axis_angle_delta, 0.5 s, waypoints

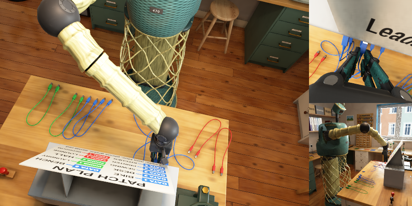R 764 141 163, 9 0 -100, 3 -100 0, 13. Base. Camera 1090 76 1146, -50 1 -86, -19 98 12

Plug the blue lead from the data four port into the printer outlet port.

position: 1.1 0.0 0.0; rotation: -0.17 -0.97 -0.18 0.5; gripper: 0.7
base: 0.0 0.0 0.0
